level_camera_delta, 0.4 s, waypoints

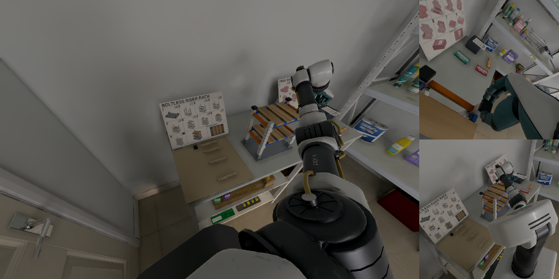R 522 401 626, 0 100 0, 93 0 38, 19, tips 14 29 124, 24 64 125, 6 63 125, -10 43 56, -22 42 51. Base. Camera 712, 0 71 70, 100 0 0

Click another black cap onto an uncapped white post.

R498501500500500500485t503522492i498490497m500488495r500500500l501499501 B500500500
